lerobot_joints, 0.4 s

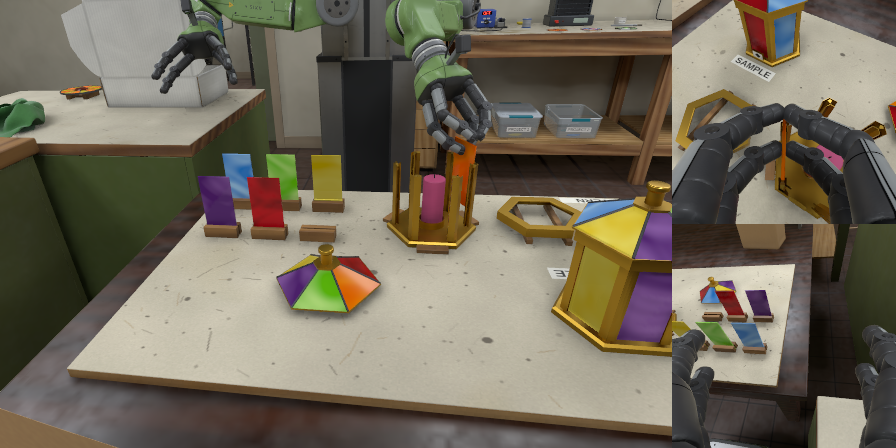R joints 84 -45 25 119 103 -123 53, 309 -316 241, 85 17 -50, 15 -99 -9, 126, tips 18 -74 147, 18 74 147, -18 74 147, -18 -74 147. L joints -18 -34 36 94 -16 -78 167, 483 215 170, 64 39 -67, 51 -86 -1, 0, tips 18 6 146, 18 -7 146, -18 -7 146, -18 8 146. Torso joints 841. Base. Camera 1193 120 395, -87 -15 -48, -15 99 -4
{"right_j1.pos": 84.5, "right_j2.pos": -45.5, "right_j3.pos": 24.8, "right_j4.pos": 118.9, "right_j5.pos": 103.3, "right_j6.pos": -123.0, "right_j7.pos": 52.8, "right_grip.pos": 100, "right_thumb_x.pos": 18.4, "right_thumb_y.pos": -73.8, "right_thumb_z.pos": 146.7, "right_index_x.pos": 18.4, "right_index_y.pos": 73.7, "right_index_z.pos": 146.7, "right_middle_x.pos": -18.4, "right_middle_y.pos": 73.6, "right_middle_z.pos": 146.7, "right_ring_x.pos": -18.4, "right_ring_y.pos": -73.6, "right_ring_z.pos": 146.7, "left_j1.pos": -18.1, "left_j2.pos": -33.8, "left_j3.pos": 35.5, "left_j4.pos": 94.5, "left_j5.pos": -16.2, "left_j6.pos": -77.8, "left_j7.pos": 167.3, "left_grip.pos": 0, "left_thumb_x.pos": 18.4, "left_thumb_y.pos": 6.0, "left_thumb_z.pos": 145.8, "left_index_x.pos": 18.4, "left_index_y.pos": -7.0, "left_index_z.pos": 146.1, "left_middle_x.pos": -18.4, "left_middle_y.pos": -7.4, "left_middle_z.pos": 146.4, "left_ring_x.pos": -18.4, "left_ring_y.pos": 8.0, "left_ring_z.pos": 146.3, "t1.pos": 841.4, "forward.pos": 0.0, "left.pos": 0.0, "turn_left.pos": 0.0}

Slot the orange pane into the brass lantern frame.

{"right_j1.pos": 84.5, "right_j2.pos": -45.4, "right_j3.pos": 24.8, "right_j4.pos": 118.9, "right_j5.pos": 103.3, "right_j6.pos": -123.0, "right_j7.pos": 52.8, "right_grip.pos": 100, "right_thumb_x.pos": 18.4, "right_thumb_y.pos": -73.8, "right_thumb_z.pos": 146.7, "right_index_x.pos": 18.4, "right_index_y.pos": 73.6, "right_index_z.pos": 146.7, "right_middle_x.pos": -18.4, "right_middle_y.pos": 73.6, "right_middle_z.pos": 146.7, "right_ring_x.pos": -18.4, "right_ring_y.pos": -73.6, "right_ring_z.pos": 146.7, "left_j1.pos": -18.3, "left_j2.pos": -32.0, "left_j3.pos": 32.5, "left_j4.pos": 90.9, "left_j5.pos": -19.6, "left_j6.pos": -73.3, "left_j7.pos": 170.1, "left_grip.pos": 0, "left_thumb_x.pos": 18.4, "left_thumb_y.pos": 5.2, "left_thumb_z.pos": 145.3, "left_index_x.pos": 18.4, "left_index_y.pos": -5.0, "left_index_z.pos": 145.0, "left_middle_x.pos": -18.4, "left_middle_y.pos": -4.6, "left_middle_z.pos": 144.9, "left_ring_x.pos": -18.4, "left_ring_y.pos": 4.6, "left_ring_z.pos": 144.7, "t1.pos": 841.4, "forward.pos": -0.1, "left.pos": -0.2, "turn_left.pos": 0.0}
